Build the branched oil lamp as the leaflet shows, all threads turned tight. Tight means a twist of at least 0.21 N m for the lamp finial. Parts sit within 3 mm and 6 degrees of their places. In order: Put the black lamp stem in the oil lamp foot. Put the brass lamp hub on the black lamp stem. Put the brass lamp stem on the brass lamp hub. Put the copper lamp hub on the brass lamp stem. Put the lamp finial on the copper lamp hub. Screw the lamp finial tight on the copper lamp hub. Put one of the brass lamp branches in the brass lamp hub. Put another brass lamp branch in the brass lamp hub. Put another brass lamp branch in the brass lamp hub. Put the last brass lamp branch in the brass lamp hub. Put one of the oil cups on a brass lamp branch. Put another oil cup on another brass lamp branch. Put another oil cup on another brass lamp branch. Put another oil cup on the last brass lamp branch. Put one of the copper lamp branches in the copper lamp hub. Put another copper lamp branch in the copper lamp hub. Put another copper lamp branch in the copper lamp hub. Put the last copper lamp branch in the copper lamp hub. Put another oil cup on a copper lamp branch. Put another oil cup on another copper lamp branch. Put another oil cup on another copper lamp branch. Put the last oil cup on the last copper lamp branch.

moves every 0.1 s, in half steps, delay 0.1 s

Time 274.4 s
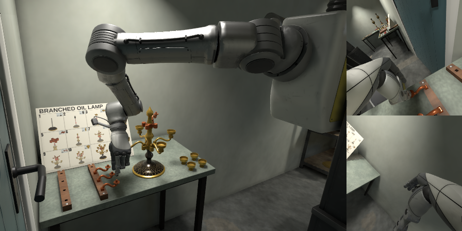C517 R598515548506600503433502575104t509490633i525612635m507613635r489613631e698480526 L448614433487599496448496586013t515470634i517429636m506453581r489457571e457502399

Li499500500
hold
hold
hold
hold
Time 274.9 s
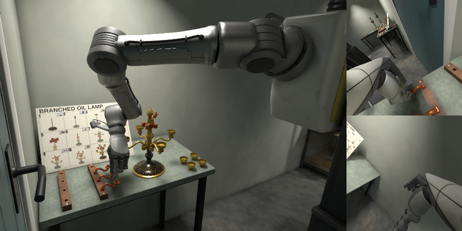C517 R598515548506600503433502575104t509490633i525612635m507613635r489613631e698480526 L447615433486599497449496586013t515470634i516429636m506453580r489457571e457503399

L503498500
hold
hold
L503498500
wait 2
L492516493t501497500i500504500
L485534490i500503499
L482542487t501493498i501508498m500500498r500500498
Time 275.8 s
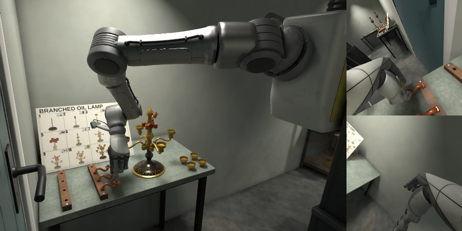C517 R599515548506600503433502575104t509490633i525612635m507613635r489613631e698480526 L447616433486599497449496586013t515470634i516429636m506453580r489457571e457504400

L482536490t500499500i500502500m501500500r500500501
L490524494t500499500i500501500r500500501
L495512496t500497499i500503499m500500499r500500499
L500502497t500500501i500499500m499500500r499500500
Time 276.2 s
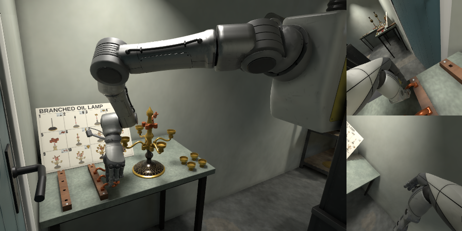C517 R598515548506600503433502575104t509490633i525612635m507613635r489613631e698480526 L443624431487599496448496586007t516466634i517434635m507453580r489457571e458510401

Lt500499500i500501500r500500499
Lt500496499i501504499m500500499r500500499
Lt500499500i500499500m500500501r500500501
Li499498501r500500501
